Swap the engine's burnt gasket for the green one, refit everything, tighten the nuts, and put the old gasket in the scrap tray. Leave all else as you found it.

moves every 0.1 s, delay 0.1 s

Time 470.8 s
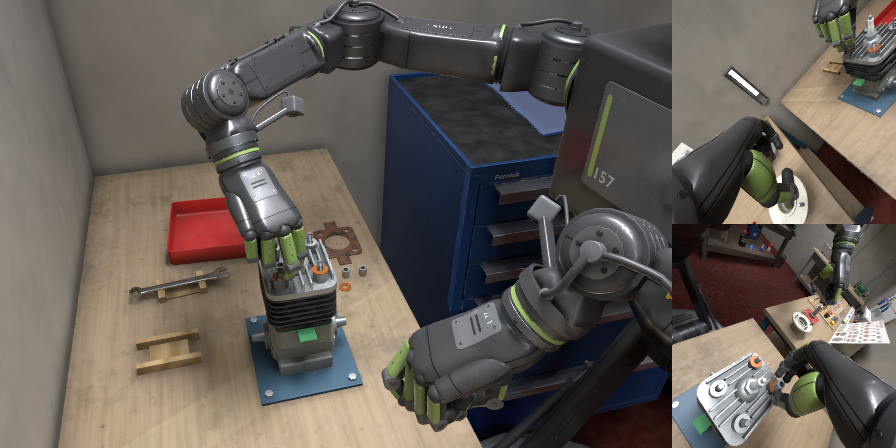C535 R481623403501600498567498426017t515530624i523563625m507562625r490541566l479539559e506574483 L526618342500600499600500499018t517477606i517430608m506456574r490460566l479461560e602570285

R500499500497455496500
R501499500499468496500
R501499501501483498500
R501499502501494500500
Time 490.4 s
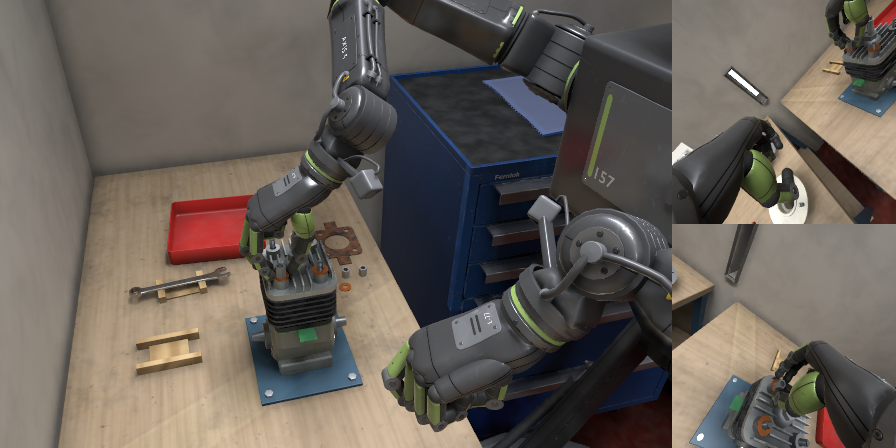C535 R481625404498600499405498470017t515531624i524563626m506563625r490541565l478540558e512550484 L526618342500600500600500499018t517477606i517430608m506456574r490460566l479461560e602570285

R499499500502464497500
R499499500502467498500
R500498500501467499500l501500500
R500499500500466499500e495529509
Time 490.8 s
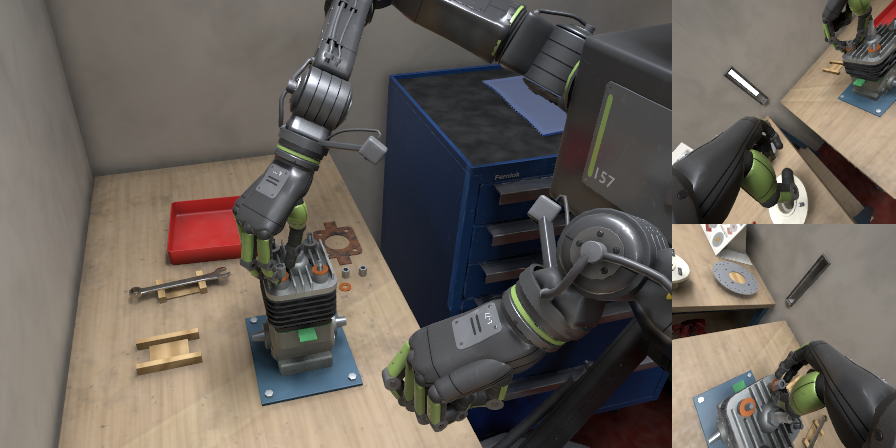C535 R481624403502600502433503426017t515531624i524563626m506563625r490540566l478539559e514553493 L526618342500600500600500499018t517477606i517430608m506456574r490460566l479461560e602570285

R501499500501466500500e492539506
R501500501501464500500e491542500
R501499501500459500500e490541492
R501500501498455500500
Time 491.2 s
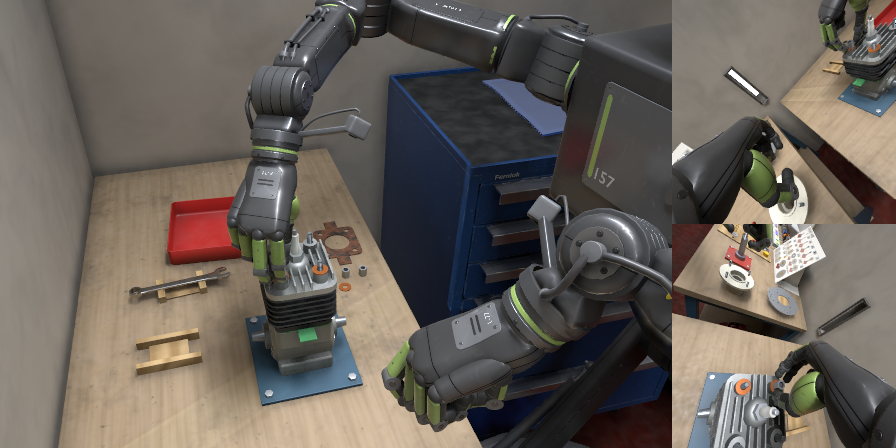C535 R480624403500600504485504401017t515531624i524563626m506563625r490540566l479539559e511567495 L526618342500600500600500499018t517477606i517430608m506456574r490460566l479461560e602570285

R501499501497452500500
R501498500496449499500
R501498500496447497500
R501499500496451496500
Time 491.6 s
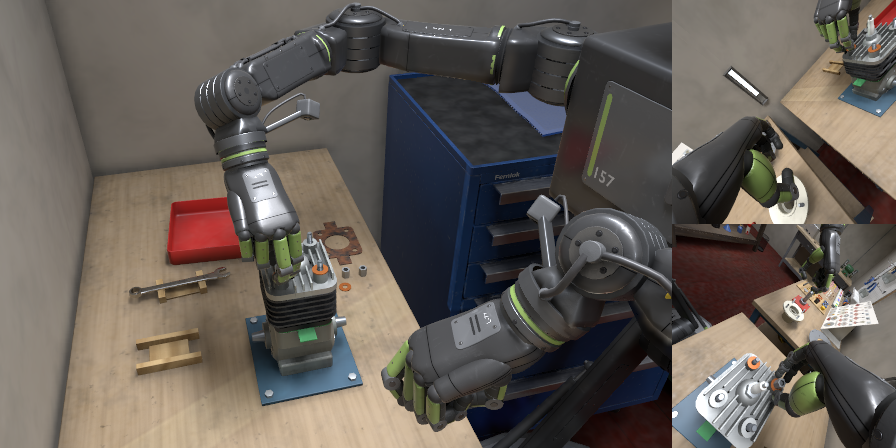C535 R480624404499600500553500415017t515531624i524563626m506563625r490540566l479539559e507578485 L526618342500600499600500499018t517477606i517430608m506456574r490460566l479461560e602570285

R500499500497461497500e492499456
R500499501499473498500
R501498501500486499500
hold
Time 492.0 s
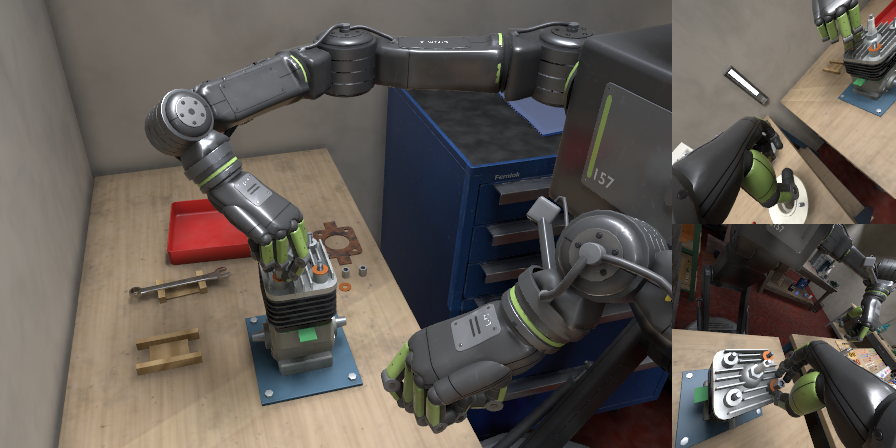C535 R480624403506600496591493460017t515531624i524563626m506563625r490540566l479539559e503579467 L526618342500600500600500499018t517477606i517430608m506456574r490460566l479461560e602570285

hold
hold
Rt500505500i500494500m500495500
R501499501500502501500
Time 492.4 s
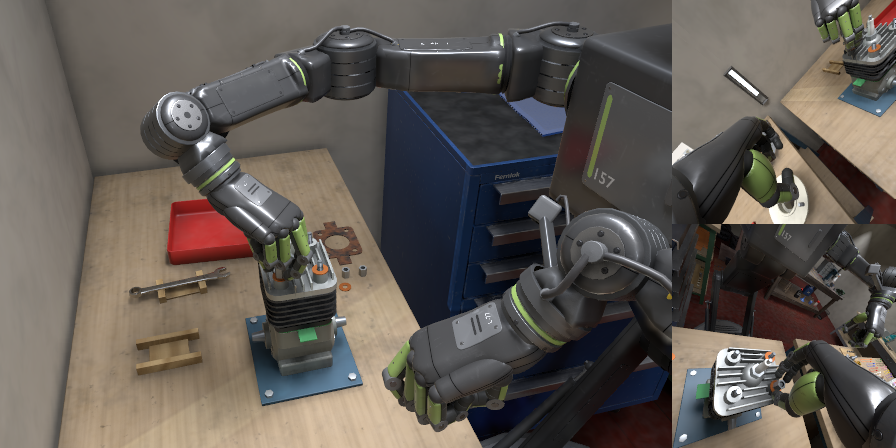C535 R481624403506600496593493463017t515531624i524563626m506563625r490540566l479539559e503579465 L526618342500600500600500499018t517477606i517430608m506456574r490460566l479461560e602570285

Rt500505500i500493499m500495500
R501499501500503500500t500499500i500493499m500495500
R501499501501512501500t500499500i500498500m500495500
R502499501502523503500t501506498i499497499m500498499
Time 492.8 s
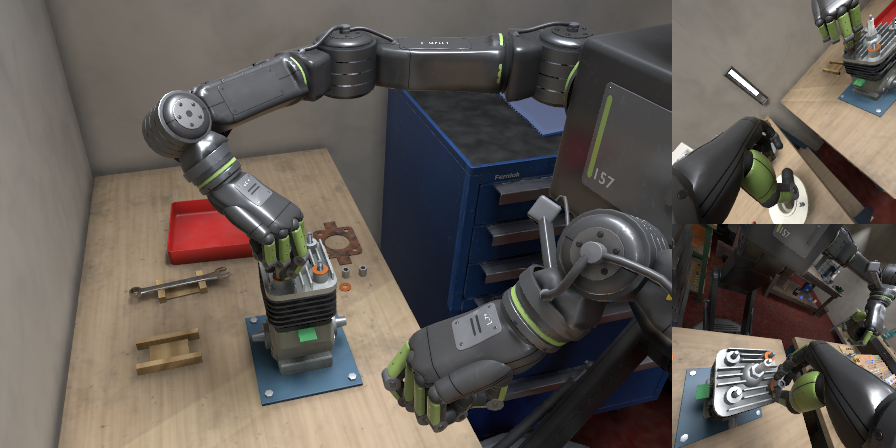C535 R481624403505600496592493460008t515534625i524557626m506558626r490540566l479539559e503579467 L526618342500600500600500499018t517477606i517430608m506456574r490460566l479461560e602570285

R502500501503537504500t501513496i498495497m500496497r500501498l500500498e505496539
R501500501503547504500t502518494i498492496m500493495r500500497
R501499500503551503500t502517494l501500497e512489542
R501498500503551502500r500500497
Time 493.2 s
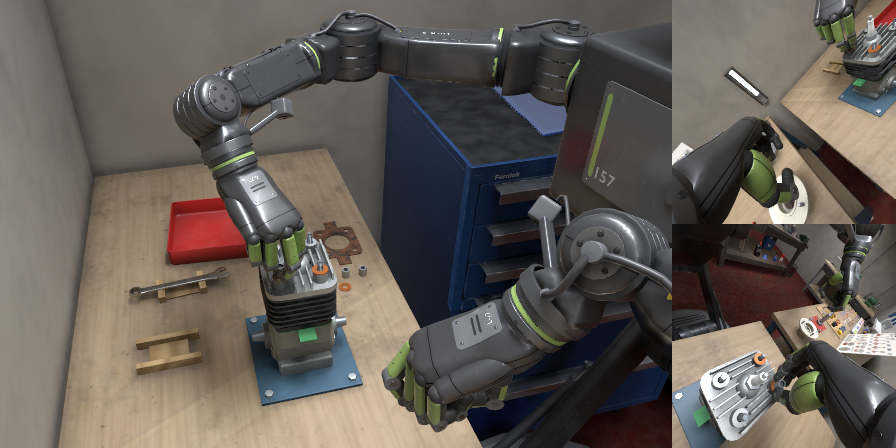C535 R480624403500600500560500420005t514536624i524555625m506556625r490541564l479539558e506577482 L526617342500600500600500499018t517477606i517430608m506456574r490460566l479461560e602569284

R501498500502548501500i498492497r500500497l501501498e512483527
R501498500501544501500t503515495l500500498
R500498500501542500500r500500497l500500498e507481510
R500498500500540500500
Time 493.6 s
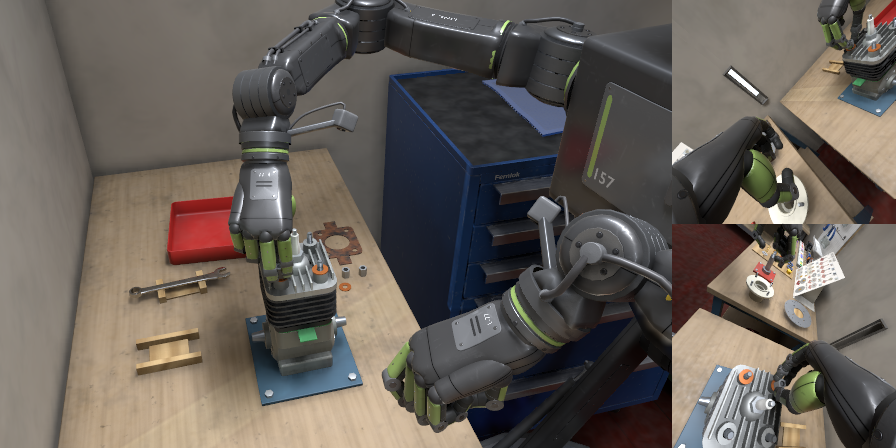C535 R481624404500600504492504400004t514537624i524555625m507557625r490540561l479540555e511571495 L526618342500600500600500499018t517477606i517430608m506456574r490460566l479461560e602570285

R500498500499539500500r500501497l500501498
R500499500498539501500e501484496
R501499500498538502500
R501498501498538502500r499501498l500501498
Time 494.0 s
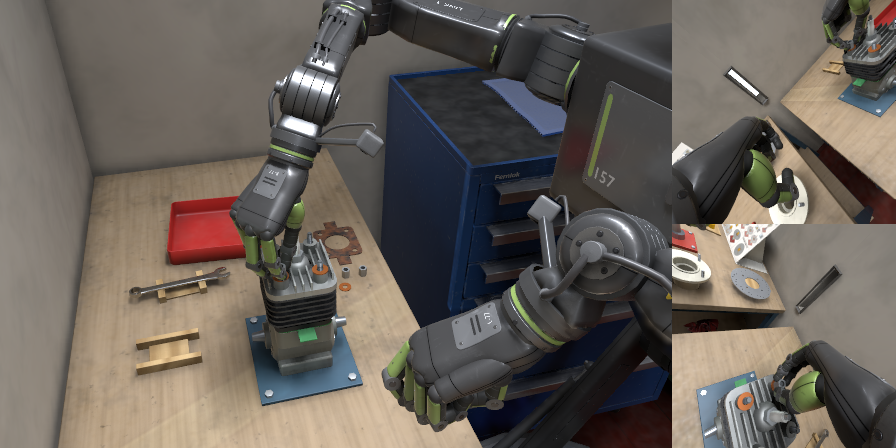C535 R481624404502600502438503422004t514536624i524555625m507556624r491541558l479540553e513563496 L526618342500600500600500499018t517477606i517430608m506456574r490460566l479461560e602570285

R501499501498542503500e492493478
R501499500498546505500
R501498500499549506500r500502499e487492456
R501499500499551507500
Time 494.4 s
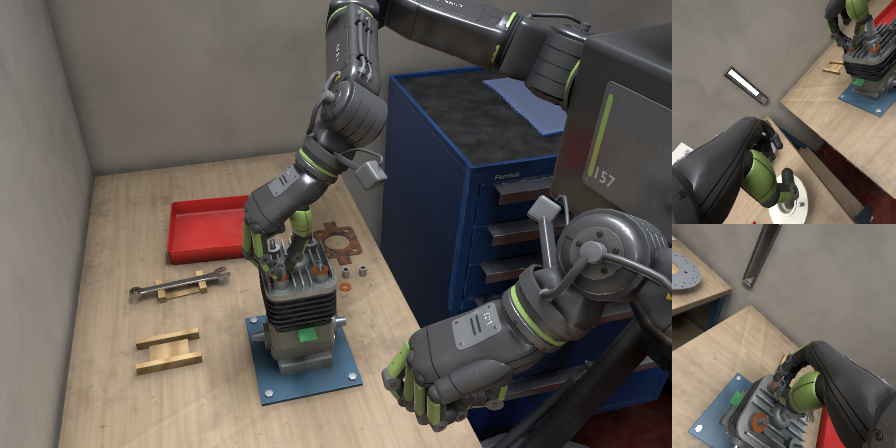C535 R481625404498600499404497473004t514536624i524555625m507556624r490542556l478541551e510560487 L526618342500600500600500499018t517477606i517430608m506456574r490460566l479461560e602570285

R500499500501552507500e490498441
R501499499502553506500e496493436
R500499499504553506500e504486433
R499499500505552505500e509487436
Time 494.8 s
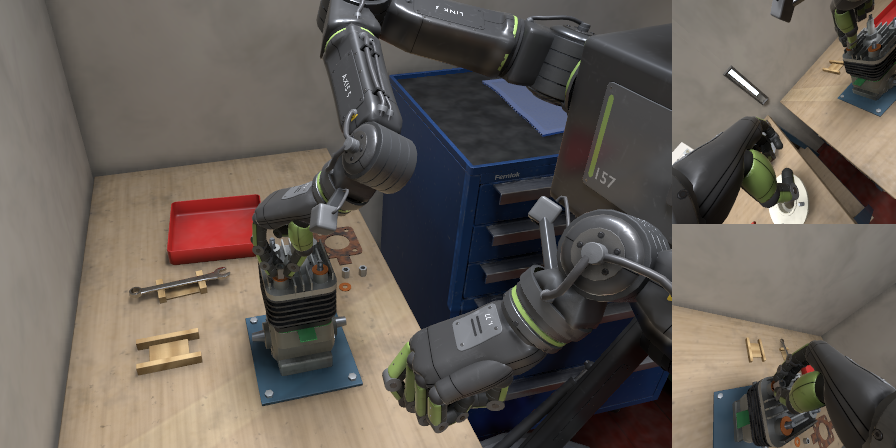C535 R481625403490599505413489548004t514536624i524555625m507556624r490543556l478541551e506558462 L526618342500600500600500499018t517477606i517430608m506456574r490460566l479461560e602570285

R500498500504544503500t505516494m499494497
R500498501502533502500e504508471
R500499502501519500500t506514495
Rt506511497i498494498m500495498
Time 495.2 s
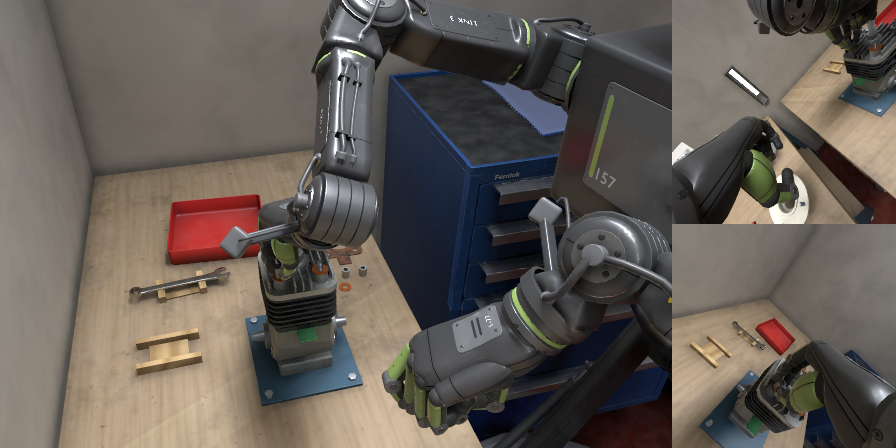C535 R481625403491598517461481590003t513537623i524555625m506557625r490543556l478541551e509556442 L526618342500600500600500499018t517477606i517430608m506456574r490460566l479461560e602570285

Rt506513496m500494497
Rt506514495i498493497
Rt505513495i498493497
R501499502500501500500t502506499i499497499m500498499
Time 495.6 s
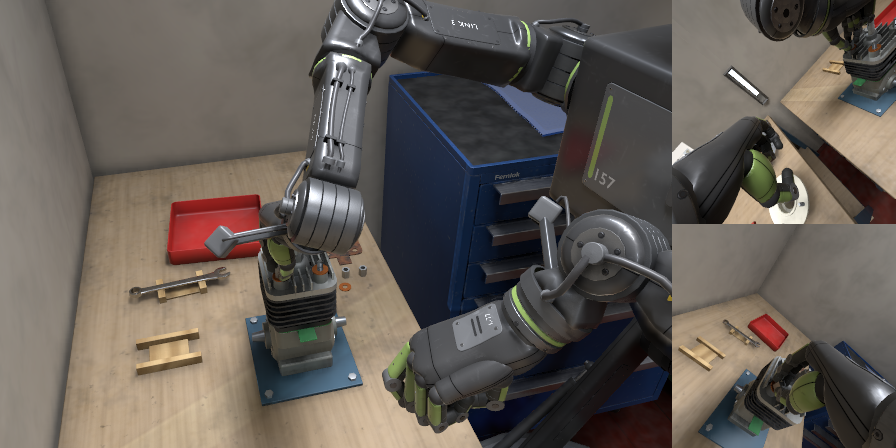C535 R481625403493598518466481592004t513537624i524555625m506557625r490543556l478541551e509557441 L526618342500600500600500499018t517477606i517430608m506456574r490460566l479461560e602570285

Rt500499500i500501500m500501500
R500498502t500497500i500503500m500503500
Rt501495500i500505500m500505500
Rt502488500i500515500m500513500r500498504l500500502
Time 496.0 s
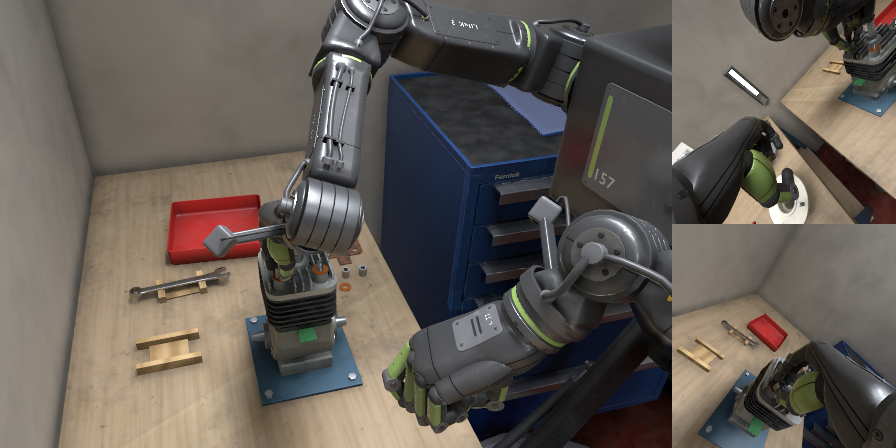C535 R481625403492598518467480592009t512534624i524557625m506559625r490543556l478541551e509557440 L526618342500600500600500499018t517477606i517430608m506456574r490460566l479461560e602570285

Rt502487500m500511500l500499503
R501497501t501493500i500509500r500498507l501498506
R501494501m500502500
R501488501l500500503
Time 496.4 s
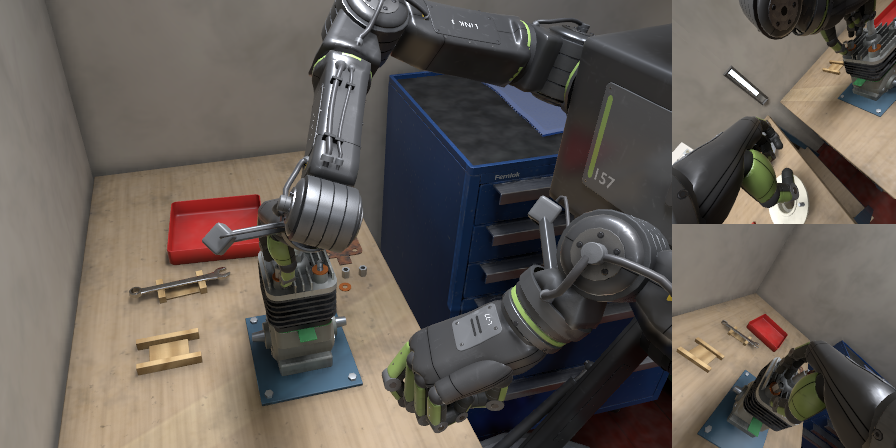C535 R481624403493598518467480592033t514522624i524570625m506570625r490541560l478540554e509557440 L526618342500600500600500499018t517477606i517430608m506456574r490460566l479461560e602570285

R501482501499499500500r500500502l500500502e504486501
R502477504499495500500r500500502l500500502e507477504
R503475507500491499500t501501500r500500502l501499502e507475511
R505482515499479499500l500500501e502481529
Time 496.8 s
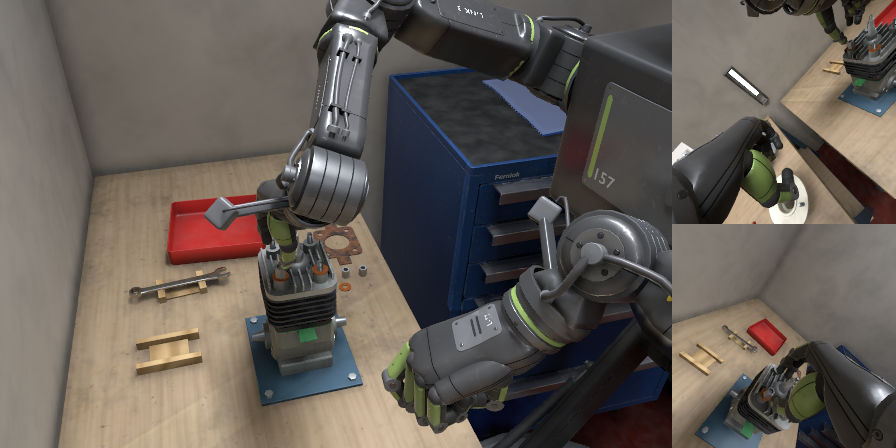C535 R481616404492598517462481590032t514523624i524570625m506570625r490541565l479539558e511550442 L526618342500600500600500499018t517477606i517430608m506456574r490460566l479461560e602570285

R506491522498467499500r500500501l500500501e499485548
R507497527498460498500e501488559
R508498528499458498500e505492565 L500498502500500500500
R509500528499457498500e511497571
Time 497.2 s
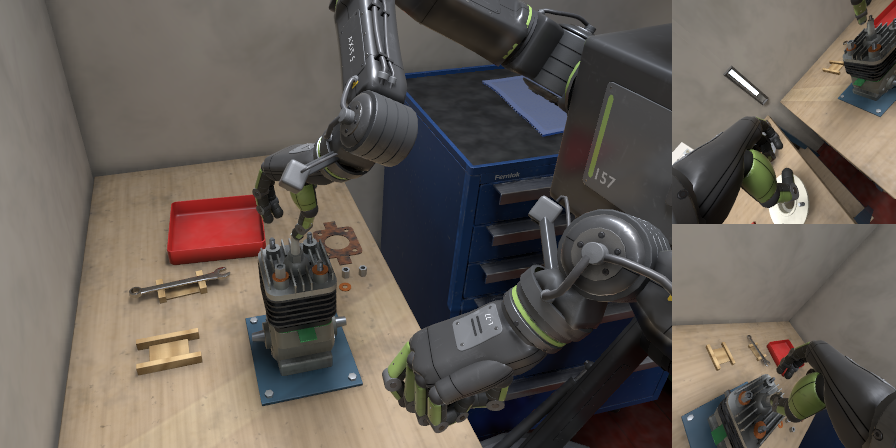C535 R483612411487599511427483567031t515524624i524570625m506570625r490541566l478539559e512543461 L526618342500600500600500499018t517477606i517430608m506456574r490460566l479461560e602570285

R509500527499457498500e517506577
R509499526499456497500e524517582
R508499527500457497500e532528583
R507500526501459498500e537535574
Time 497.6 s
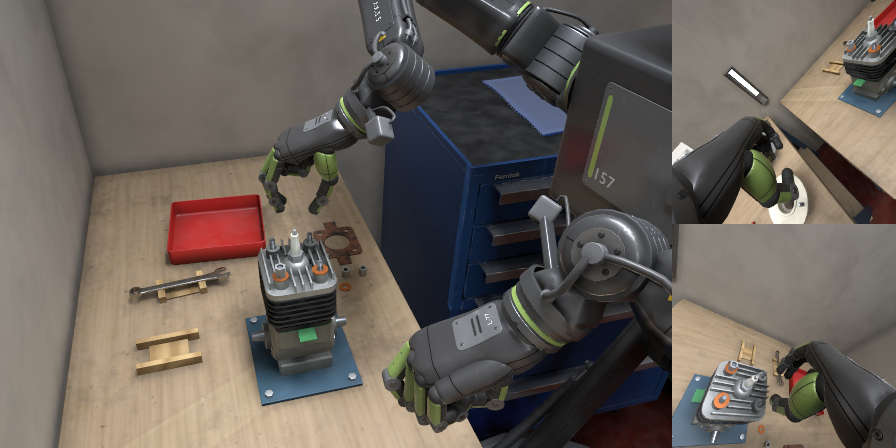C535 R486612424487599499401487499031t515524624i524570625m506570625r490541566l478539560e519545495 L526617342500600500600500499018t517477606i517430608m506456574r490460566l479461560e602570285

R507500524501462498500
R506502521501464498500
R505508519501466498500
R505513519501467498500
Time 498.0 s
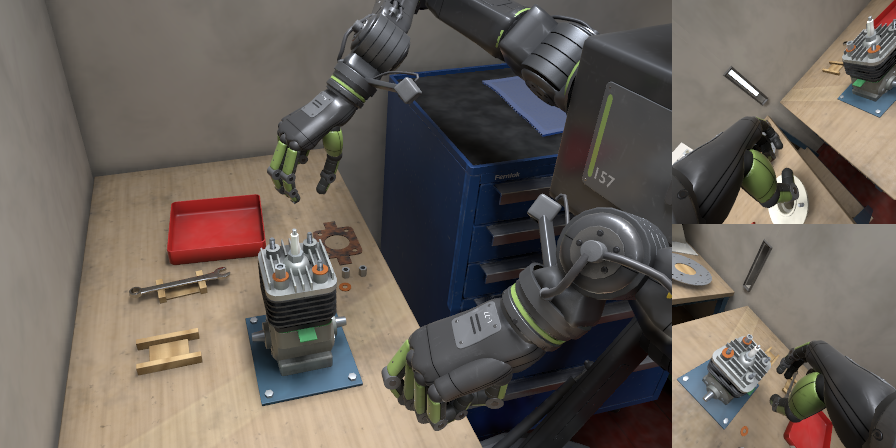C535 R489613434491599494417489446031t515524624i524570625m506570625r490541566l478539560e535562523 L526617342500600500600500499018t517477606i517430608m506456574r490460566l479461560e602570285

R505518519501468499500
R505524519502468500500
R506527520502467500500
R506528520502466500500
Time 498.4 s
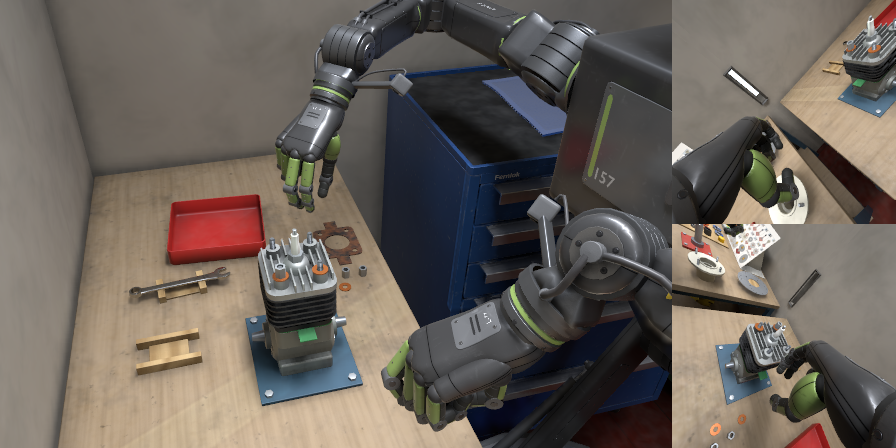C535 R490622443495600493452491413031t515524624i524570625m506570625r490541566l478539560e544575531 L526617342500600500600500499018t517477606i517430608m506456574r490460566l479461560e602570285

R506528519502465500500e496504498 Le500500499
R506532519502464500500e489501494 Le500500499
R507538519502465500500
R506544516502470500500
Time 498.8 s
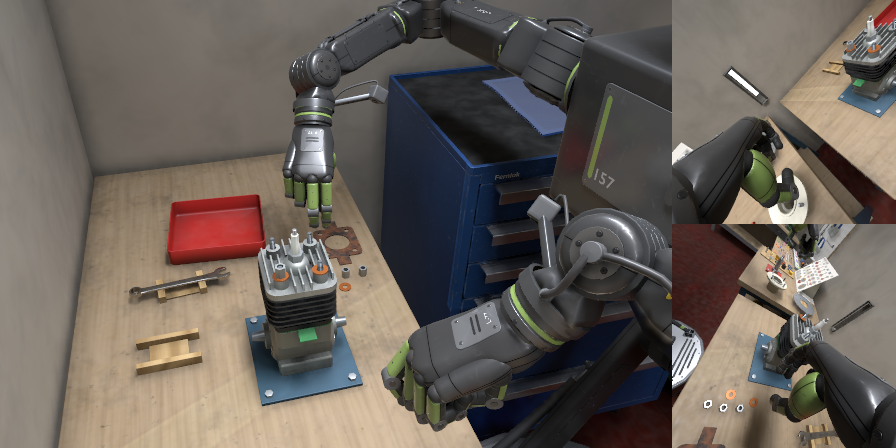C535 R492637452499600494501494400031t515524624i524570625m506570625r490541566l478539560e543577531 L526617342500600500600500499018t517477606i517430608m506456574r490460566l479461560e602570285

R504550511502478500500
R503549507501486501500
R502542504500492501500
R502530502500496501500 L502499500
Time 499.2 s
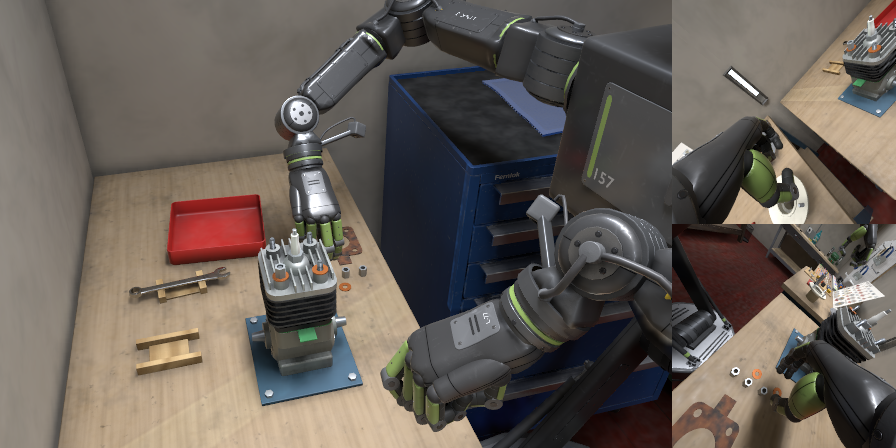C535 R493659457500600496530496405031t515524624i524570625m506570625r490541566l478539560e534578525 L525618342500600500600500499018t517477606i517430608m506456574r490460566l479461560e602570285

R502519501
R501510500
hold
R501499499
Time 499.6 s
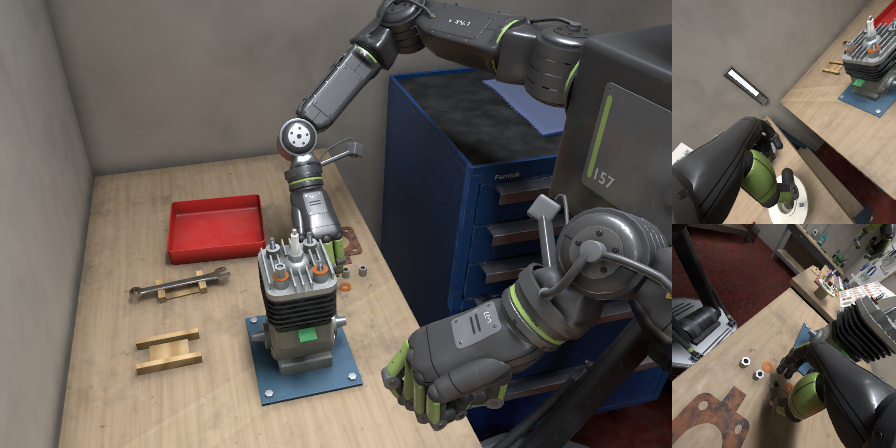C535 R493667457500600496532497405031t515524624i524570625m506570625r490541566l478539560e531580522 L526618342500600500600500499018t517477606i517430608m506456574r490460566l479461560e602570285

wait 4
R501498499
hold
hold
hold
R502502499500499500500t500504500i500496500m500495500
R502505499
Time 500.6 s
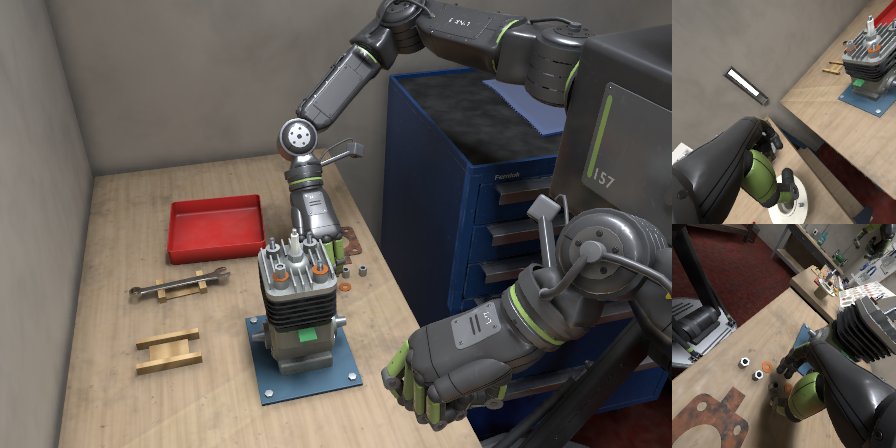C535 R493667457499600496532497405031t515524624i524570625m506570625r490541566l478539560e531580522 L526618342500600500600500499018t517477606i517430608m506456574r490460566l479461560e602570285

R502507499i500496500
R502507499t500503500i500496500m500495500
R501505500t500503500i500496500
R500503500i500496500m500495500
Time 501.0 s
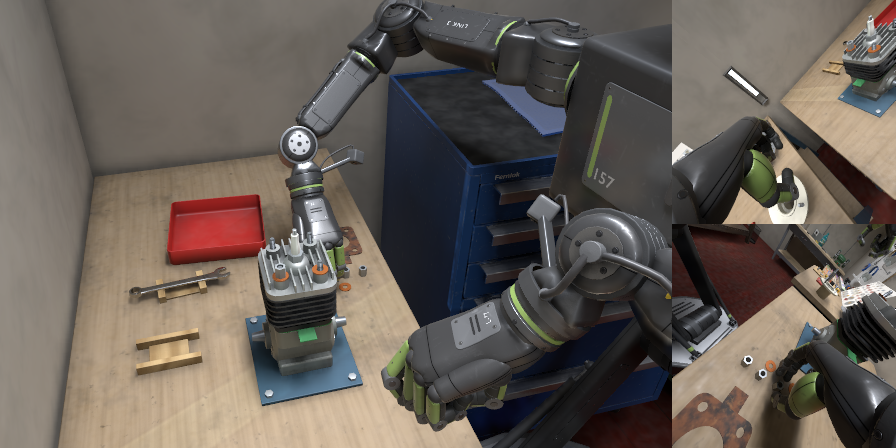C535 R494670456500600496533497406021t515528624i524565625m506564625r490541566l478539560e530581521 L526618342500600500600500499018t517477606i517430608m506456574r490460566l479461560e602570285

R501501500t500503500i499495500m500495500
R501500500500501500500t500503500i499495500m500495500
R501499500t500503500i500495500m500495500
R501498500500499500500t499503500i500495500m500495500
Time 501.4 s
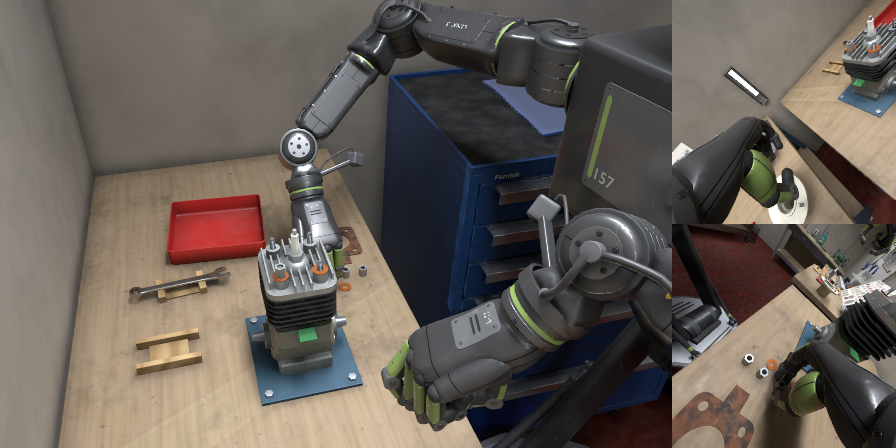C535 R493671456500600496532497405011t516532624i523559625m506558625r490541566l478539560e529582520 L526618342500600500600500499018t517477606i517430608m506456574r490460566l479461560e602570285

R501498499t499503500i500495500m500495500
R501499499t500499500i500495500m500495500
Rt501505499i499498499m500498499
Rt502511497i499497498m499497498r500500497l501500498
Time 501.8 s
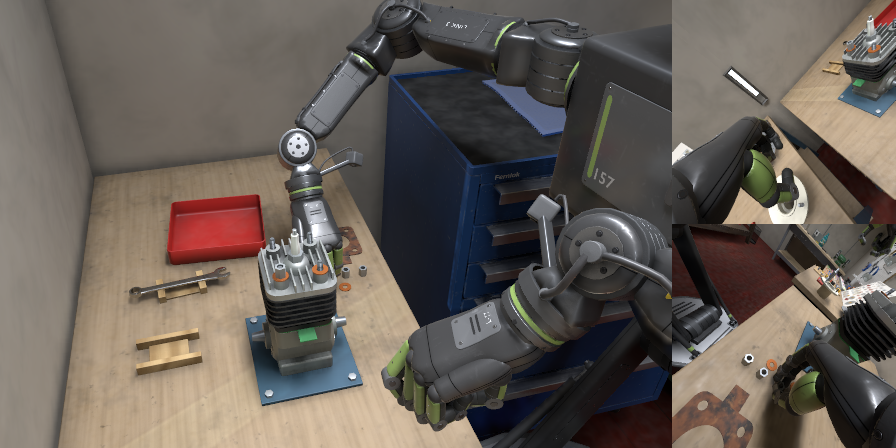C535 R493671456500600496533497406008t515531625i524555626m507553626r490541566l478539560e529582520 L526618342500600500600500499018t517477606i517430608m506456574r490460566l479461560e602570285

Rt502517495i499496498m499496497
Rt501515495i499494497r500500497l501500497
R501498500i498492497m500494497r500500497l501500497
R501496500t500512496m500493497
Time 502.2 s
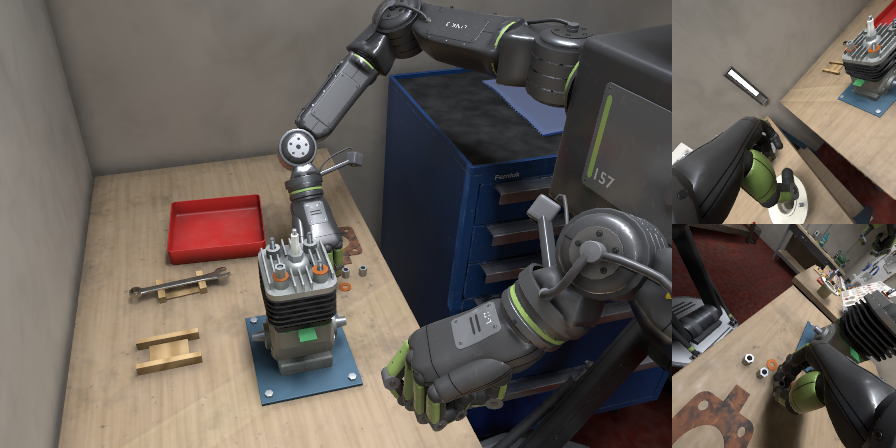C535 R494671456500600496533497406004t516536623i524556625m506554625r490541563l479539557e529582520 L526618342500600500600500499018t517477606i517430608m506456574r490460566l479461560e602570285

R501490499r500500497l500500498
R501484499r500500497l500500498
R499473498500495500500
R496460494500486500500r500501497l500501498
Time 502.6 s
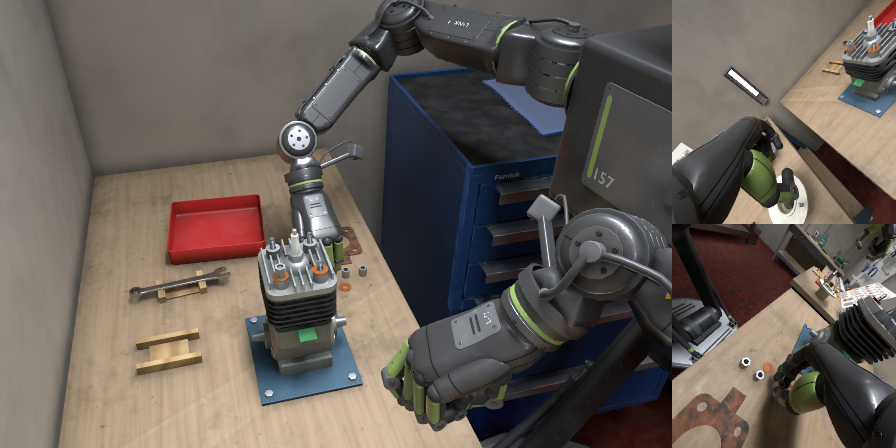C535 R494666456500600496534496406004t516536624i524556625m506553625r490540559l479539554e531581521 L526618342500600500600500499018t517477606i517430608m506456574r490460566l479461560e602570285

R493450491501478500500
R490445488501472500500
R489442487500468500500r499501499l500501499
R489441487500467499500e474479469
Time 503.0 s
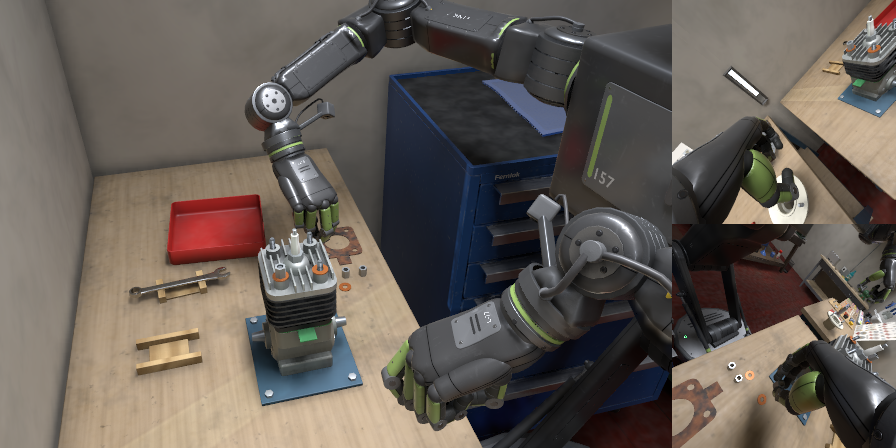C535 R490644452501600497565497424004t516536624i524556625m506553625r490541557l479540552e526576518 L526618342500600500600500499018t517477606i517430608m506456574r490460566l479461560e602570285

R491443485501467499500e474475464
R493447481501466500500r500501499l500501499
R498457472500464500500
R504472459500461500500
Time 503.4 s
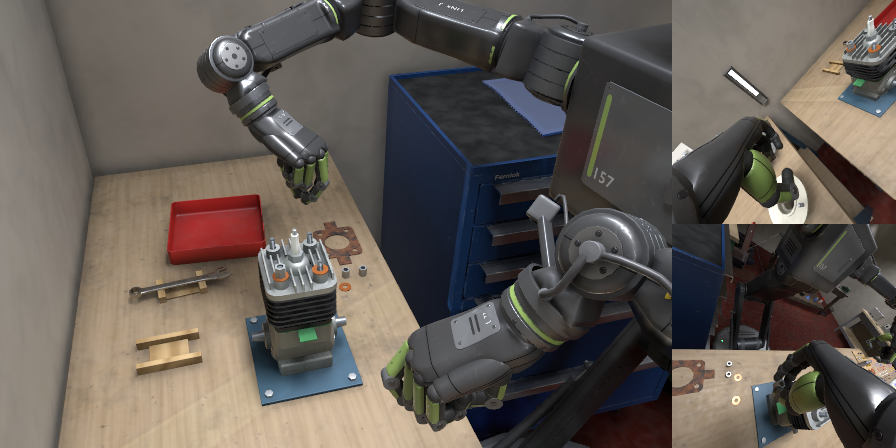C535 R486620445502600497594497466004t516536624i524556625m506553625r490542556l478542551e516567503 L526618342500600500600500499018t517477606i517430608m506456574r490460566l479461560e602570285

R509483450501458500500e477486437
R511488445501456500500e482486431
R512489445500457500500e488490431
R513491447500459500500e497485432
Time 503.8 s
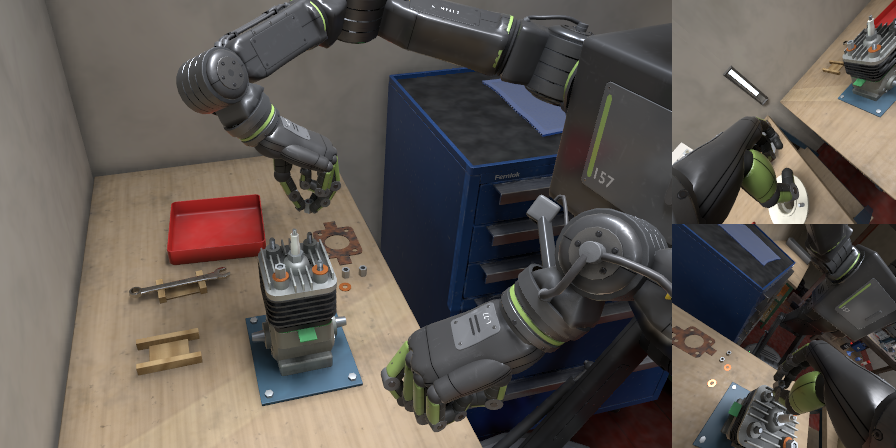C535 R490613422502600500595498530004t516536624i524556625m506553625r490543556l478542551e507561477 L526618342500600500600500499018t517477606i517430608m506456574r490460566l479461560e602570285

R511498459500467500500e503483443
R507508475500479500500t499512496e503494464
R503515489500490500500
R500515498
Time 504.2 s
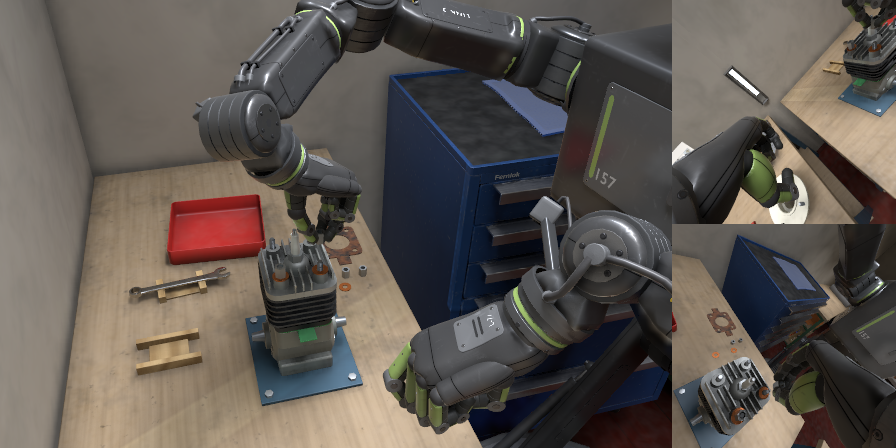C535 R494614407502600501575497566004t516536624i524556625m506553625r490543556l478542551e507556454 L526618342500600500600500499018t517477606i517430608m506456574r490460566l479461560e602570285

R500510502499500501500
R501504502
hold
hold
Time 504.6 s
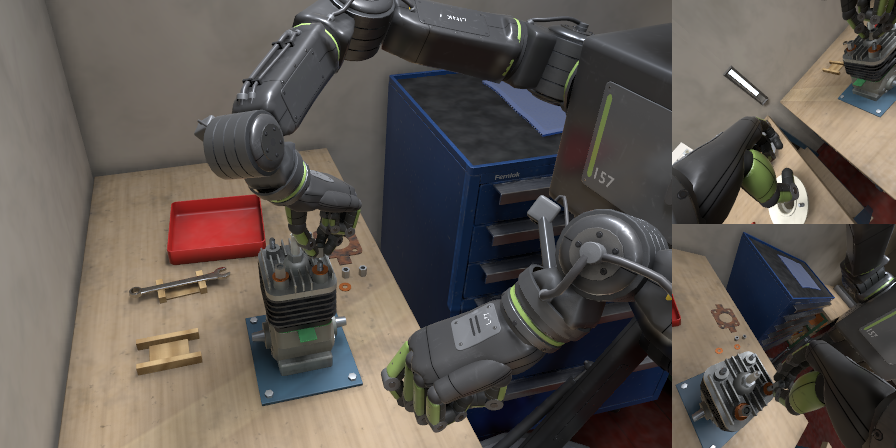C535 R494619406502600501573498568004t515536624i524556625m506553625r490543556l478542551e506558453 L526618342500600500600500499018t517477606i517430608m506456574r490460566l479461560e602570285

hold
hold
R500499502
R500499503
hold
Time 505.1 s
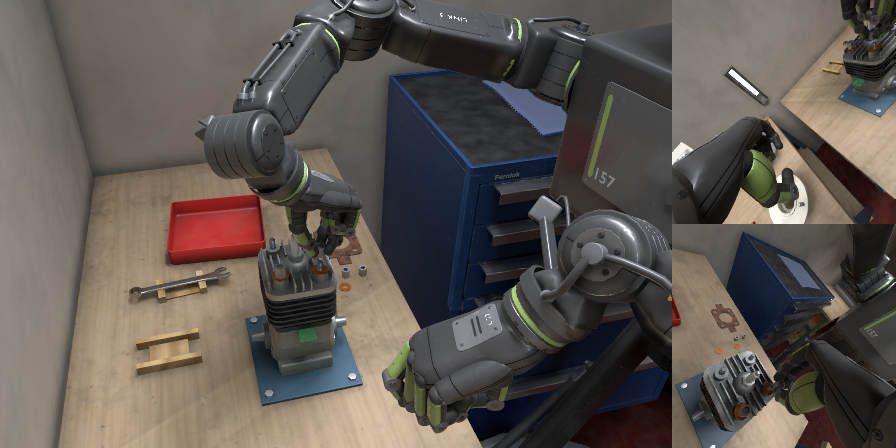C535 R494618406501600501574498568004t515536624i524556625m506553625r490543556l478542551e506558453 L526618342500600500600500499018t517477606i517430608m506456574r490460566l479461560e602570285

hold
hold
R501504501
R502509501
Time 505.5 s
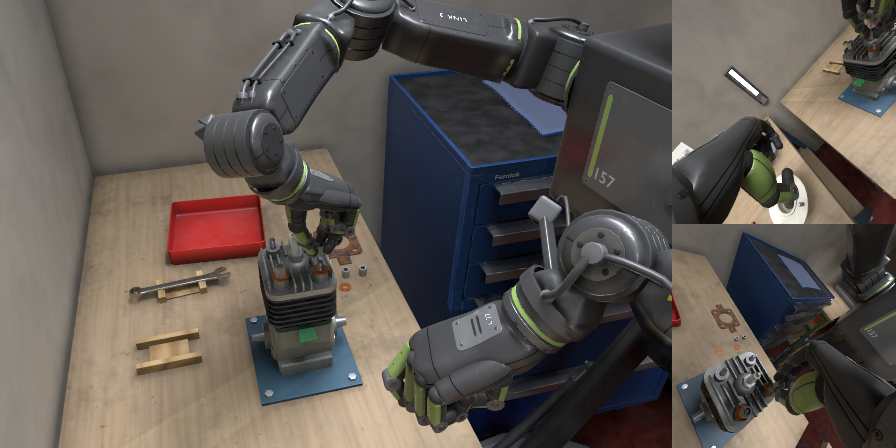C535 R494619407501600501574498568004t515536624i524556625m506553625r490543556l478542551e506558453 L526618342500600500600500499018t517477606i517430608m506456574r490460566l479461560e602570285

R502508501
R501505501
R501504501
R501504501
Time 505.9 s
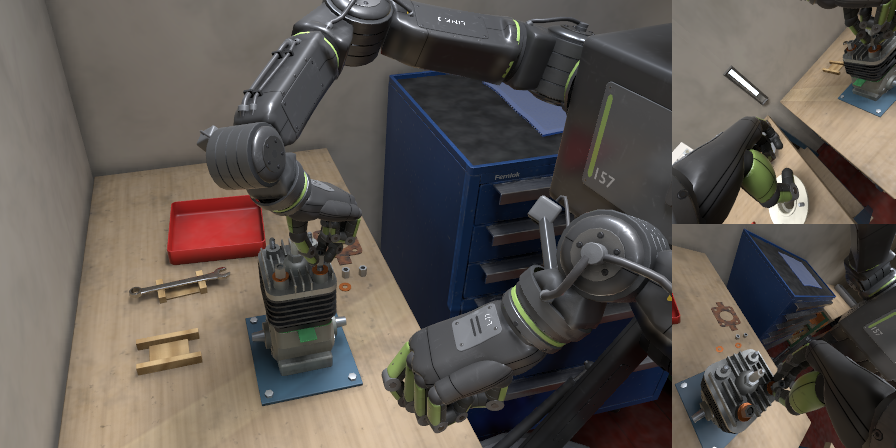C535 R494622407501600501574498568004t515536624i524556625m506553625r490543556l478542551e506560453 L526618342500600500600500499018t517477606i517430608m506456574r490460566l479461560e602570284

R500503501
R500503501
hold
R501501501
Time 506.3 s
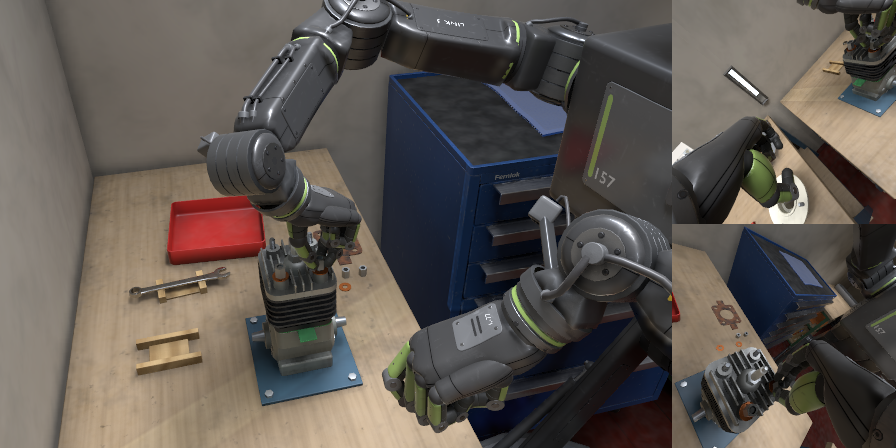C535 R494624407502600501574498568004t515535624i524555625m506553625r490543556l478542551e505561453 L526618342500600500600500499018t517477606i517430608m506456574r490460566l479461560e602570284

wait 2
R501500501499511501500e500499504
R501500502498525502500
R501500502498539504500e499500524
R501500502498549505500
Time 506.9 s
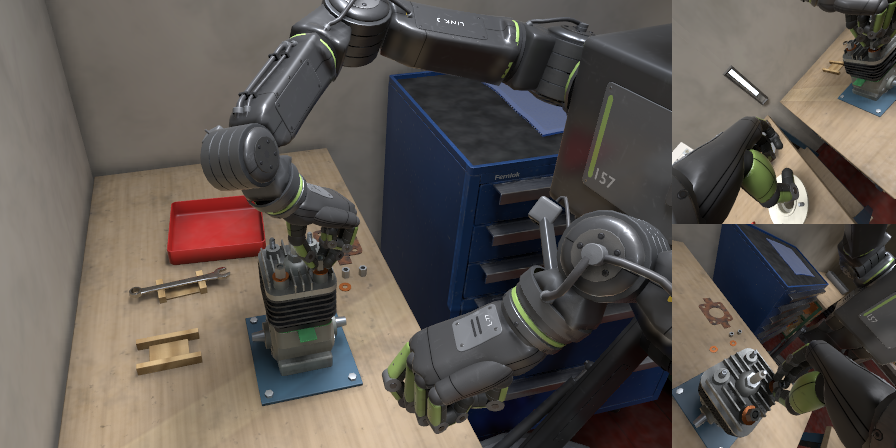C535 R494624406501600500581500558004t515535624i524555625m506553625r490543556l478542551e505561456 L526618342500600500600500499018t517477606i517430608m506456574r490460566l479461560e602570285

R501500501499554504500e502497538
R500501501500555503500
R500501501500555502500
R499500501499555500500
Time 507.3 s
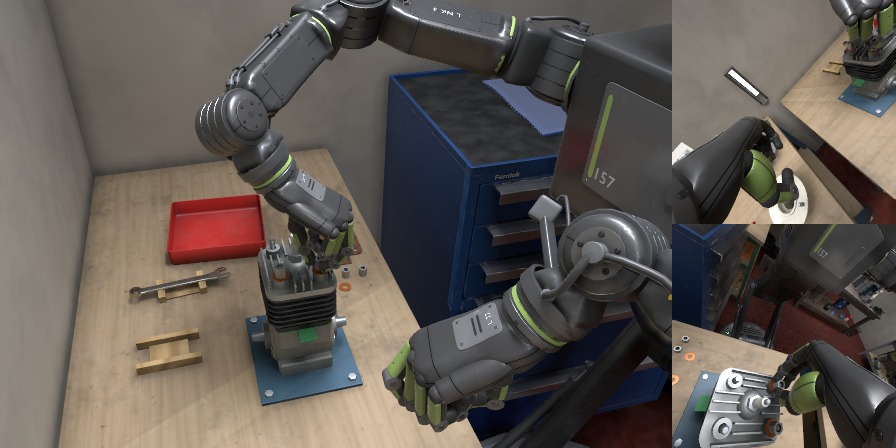C535 R494624406495600500599505489004t515535624i524555625m506553625r490543556l478542551e506560472 L526617342500600500600500499018t517477606i517430608m506456574r490460566l479461560e602570285

R499500502498555499500
R499500502497554498500
R499500503496553498500e519490537
R500500503495550499500
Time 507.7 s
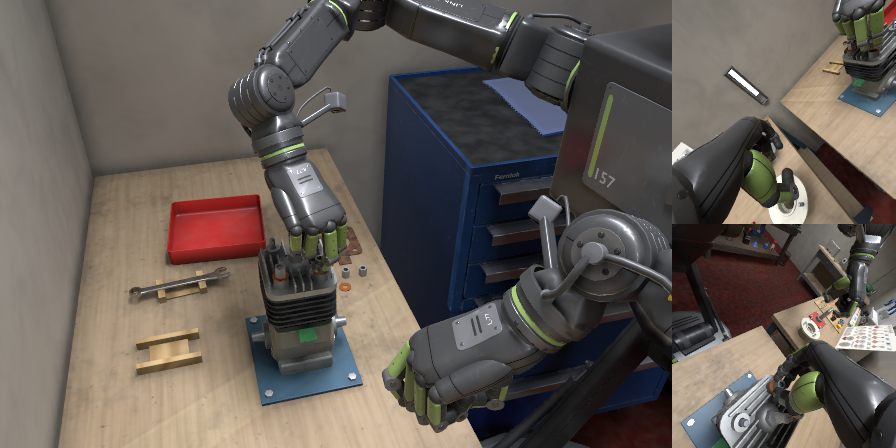C535 R493624407498600501550502414004t515535624i524555625m506553625r490543556l478542551e511560491 L526618342500600500600500499018t517477606i517430608m506456574r490460566l479461560e602570285

R500500502496539500500e517480519
R501500502497526500500t499511496m500493496
R501501502497519500500
R501501501498517500500e508477496
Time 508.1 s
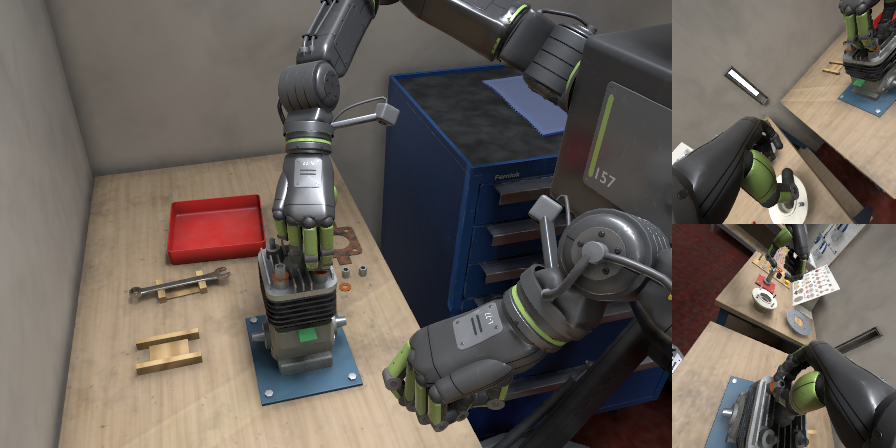C535 R493623407499600495494495400004t515535624i524555625m506553625r490543556l478542551e518552500 L526618342500600500600500499018t517477606i517430608m506456574r490460566l479461560e602570285

R501500502498517501500e508473491
R501500502498517501500e507481494
R501500502498517501500
R502501502499517501500e500503504
